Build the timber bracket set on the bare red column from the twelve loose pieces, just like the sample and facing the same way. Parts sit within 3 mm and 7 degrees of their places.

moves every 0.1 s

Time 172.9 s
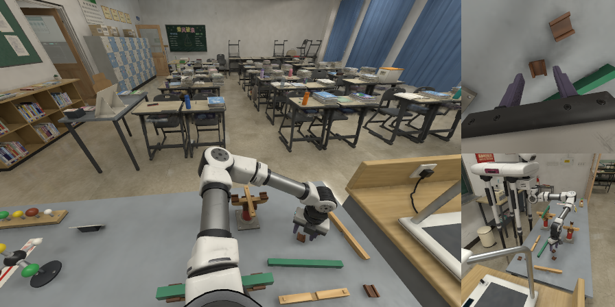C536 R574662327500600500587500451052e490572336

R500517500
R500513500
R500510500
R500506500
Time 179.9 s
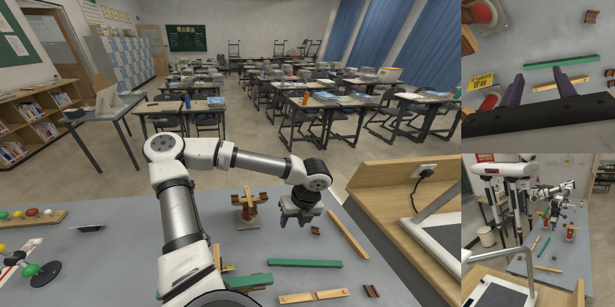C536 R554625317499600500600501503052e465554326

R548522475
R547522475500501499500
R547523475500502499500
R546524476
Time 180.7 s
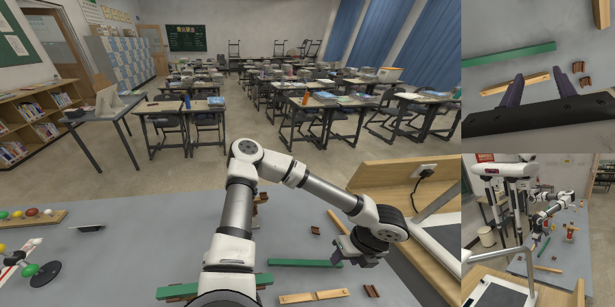C536 R592644296499600500600501499052e513564333

R546521475500502499500
R545520476
R539519479500501499500
R532516484
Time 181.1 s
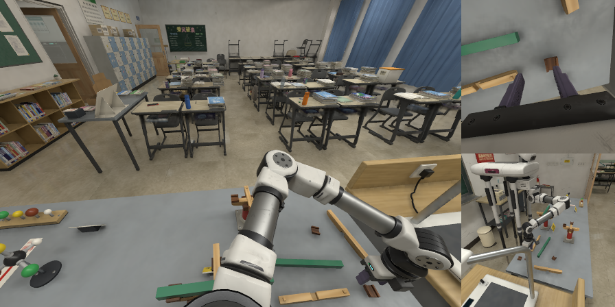C536 R610652286500600500600500497052e533571328

R520515490500501500500
R510513495
R503508499
hold
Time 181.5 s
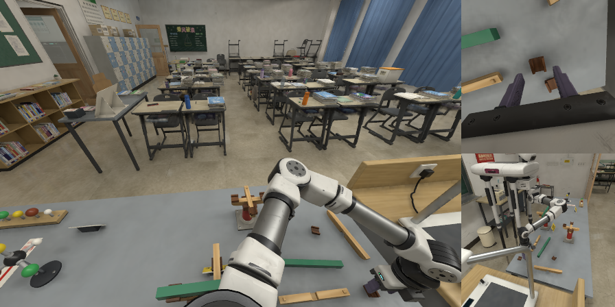C536 R616658283499600500600501496052e540575325

hold
hold
R500510501
R500521502
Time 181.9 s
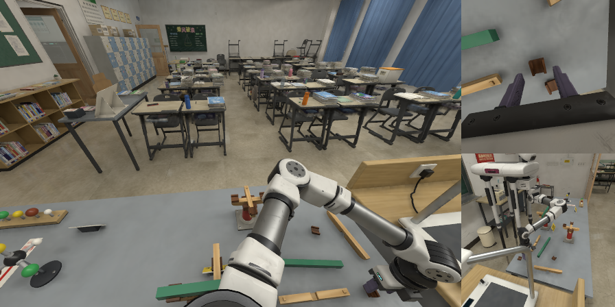C536 R616660283500600500600500496052e540575326

R500523502
R500517501
R500512500
R500510500
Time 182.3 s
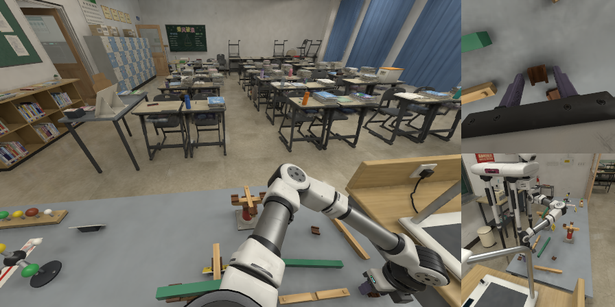C536 R616667283500600500600500496052e540579325

R500506500
hold
R500500500
R500500500500499500460
R500500500500499500460
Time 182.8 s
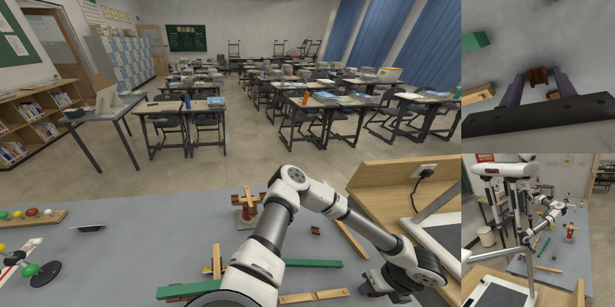C536 R616668283500600500600500496052e541580325

R500500500500500500460
hold
R500500500500500500460
R500500500500500500467
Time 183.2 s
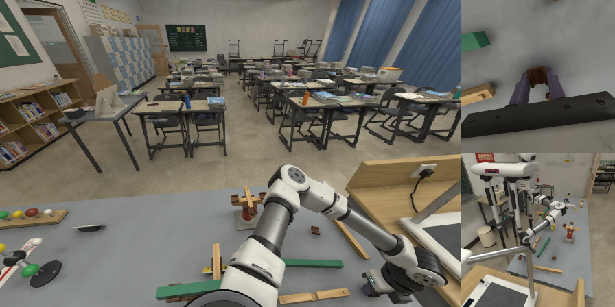C536 R616668283500600500600500496029e541580325

hold
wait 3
R498487502
R495474505
R486463512
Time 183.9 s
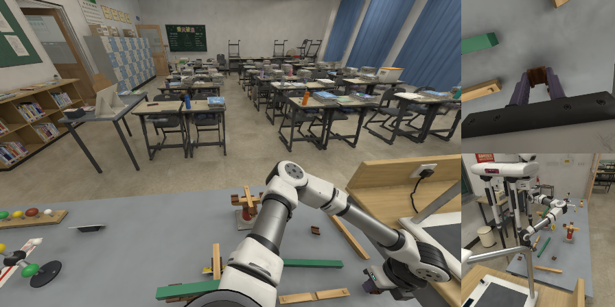C536 R614661285500600500600500496029e539577326

R476461519500499500500
R467463526500498500500
R462468529500498500500
R459472531
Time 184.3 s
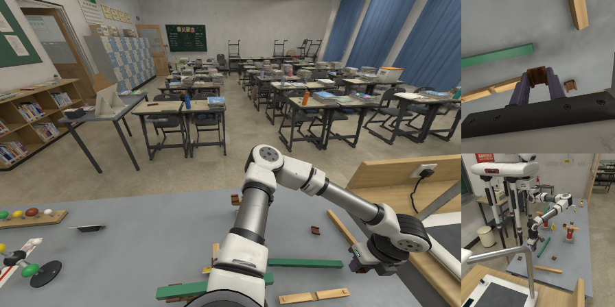C536 R601647296501600500600499498029e523567332

R458474532500499501500
R457476532500499501500
R457477532500498500500
R456477532
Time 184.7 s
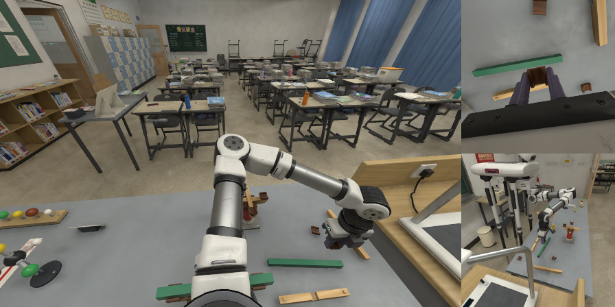C536 R583637309501600500600499500029e500560334

R456478532500499501500
R456479532500499501500
R456479532500498501500
R455479532
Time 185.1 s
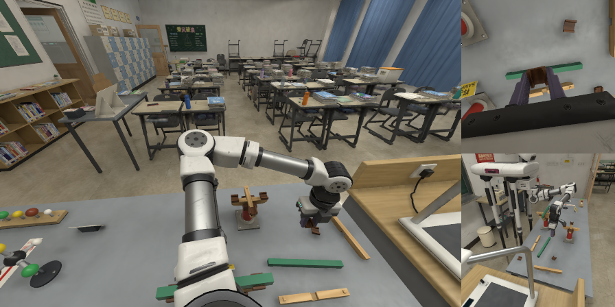C536 R565628322500600500600500502029e478555331

R455479532500499500500e452496484
R455480533500499500500
R455481534500498500500
R456482534
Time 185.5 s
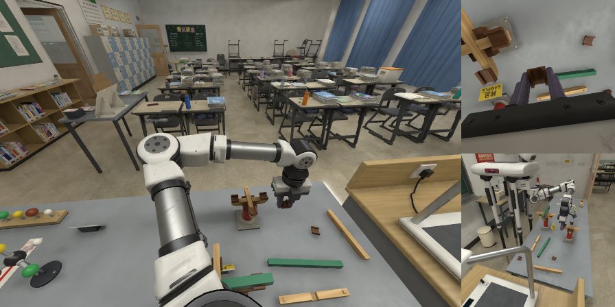C536 R547620336501600500600499504029e459554323

R457482534500498501500
R457484536
R458487538
R459496538500499500500
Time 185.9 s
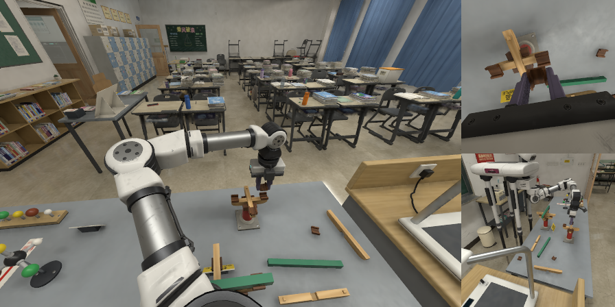C536 R530614352500600500600500506029e447553316

R463505537500498500500
R472517531
R483525523
R491525514
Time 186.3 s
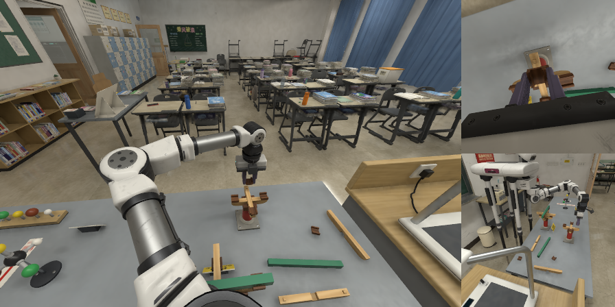C536 R520621363500600499600500507029e443558315

R496518508501499500500
R498509503
hold
hold
hold
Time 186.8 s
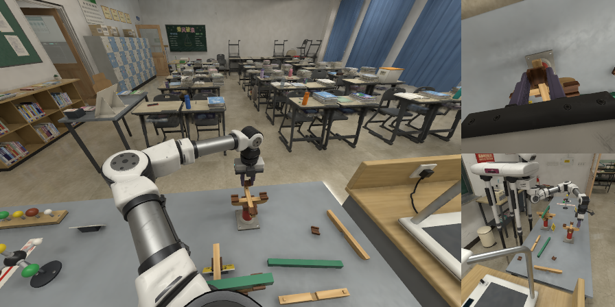C536 R519624365500600500600500508029e443560315

R500506500
R500511500500500501500
R500512500
R501509501
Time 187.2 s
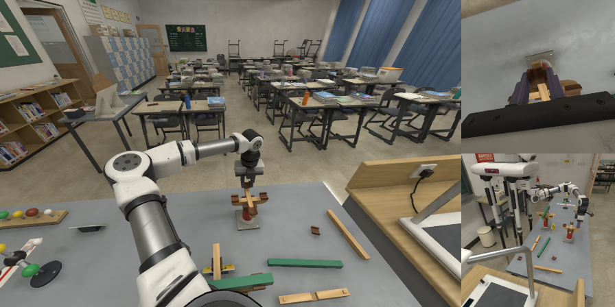C536 R519628365499600500600501508029e443561316

R500507500
R499505500
R499503499
R500501500
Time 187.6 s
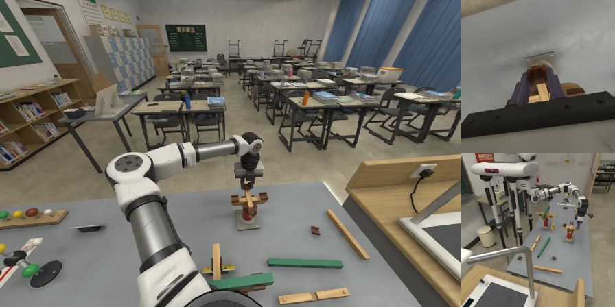C536 R519630365499600500600501508029e443562316

hold
hold
R500500500500500500515
hold
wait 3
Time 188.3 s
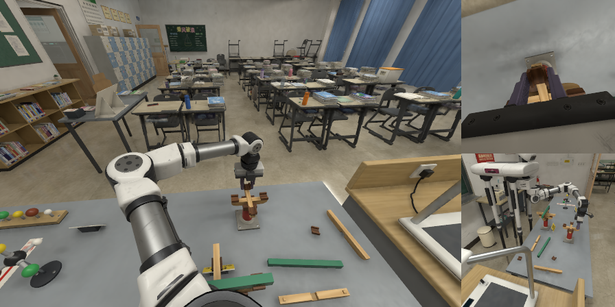C536 R519630365499600500600501508039e443562316

hold
hold
hold
R500488500500501500500e499499499
R501477498500502500496
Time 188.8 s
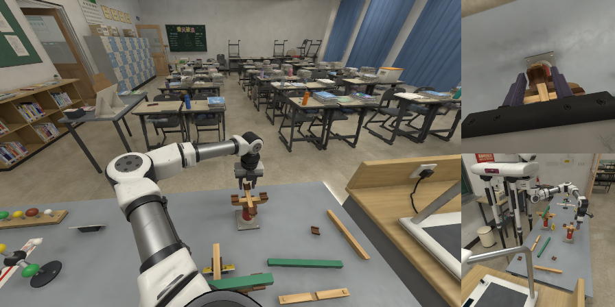C536 R519630365499600500600501508044e443562316

R506472491500507500500
R512474483500512500500
R520479473500516500500
R525485466500518500500
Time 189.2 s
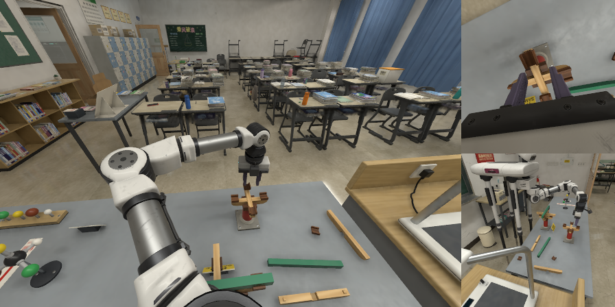C536 R522619360499600501600501496040e443557315

R529494461499519500500
R529503460499519500500
R529509460500519500500
R529512461500519500500
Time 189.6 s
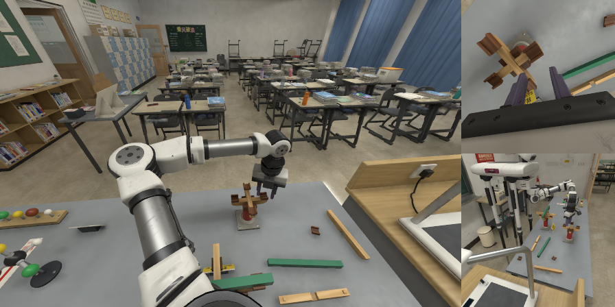C536 R535618342499600501594501466040e447556318

R530513461500519500500
R529515461499519500500
R528516461499519500500
R528516462499519499500
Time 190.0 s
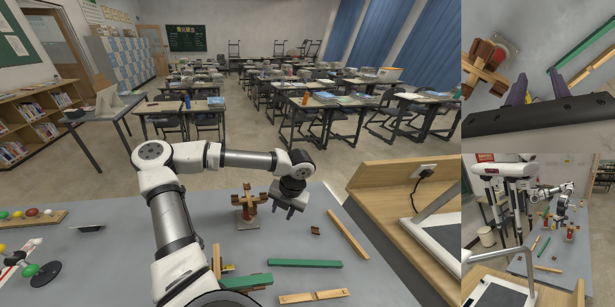C536 R546624325499600500581501442040e456558323

R529515462500519499500e529509516
R528516461500519500500e534510517
R529516461500519500500
R529516462500519500500
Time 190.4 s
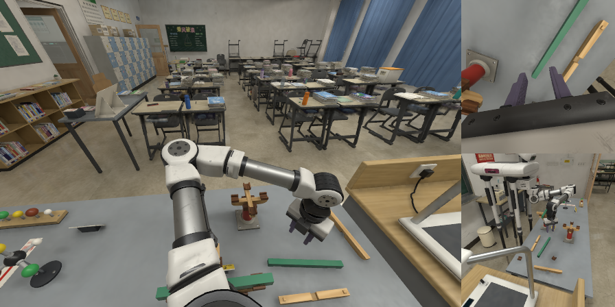C536 R558630309499600501563501422040e470562330

R528516462500519500500
R528516461499519499500
R528517461499519499500
R527519463500518500500
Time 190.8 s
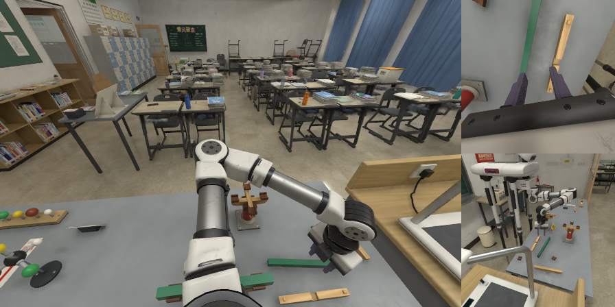C536 R569637293500600500539500408040e490565335

R524524467500518500500
R520530473500518500500
R512532484499516499500
R505530494500512499500
